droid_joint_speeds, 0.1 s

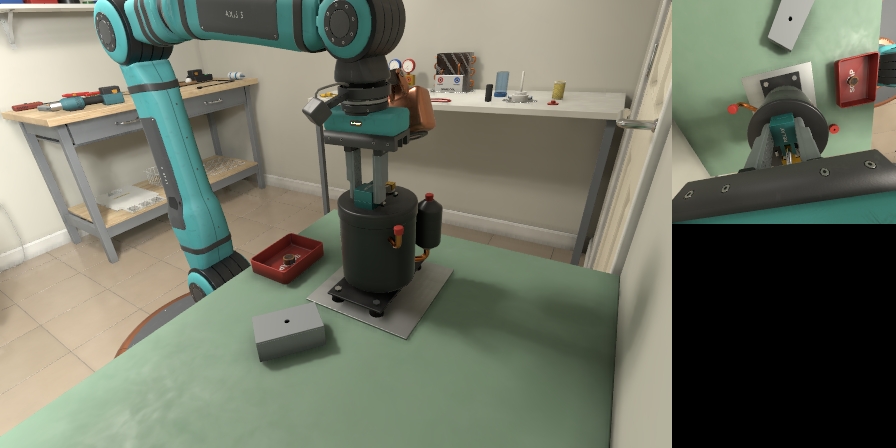R joints 24 -13 110 0 83 -93, 482 -189 186, 0 0 -100, -94 35 0, 29. Camera 572 -703 407, -24 86 -46, 97 23 -7

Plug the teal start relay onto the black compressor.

[0.00, 0.01, 0.02, -0.01, -0.01, 0.00, 0.83]
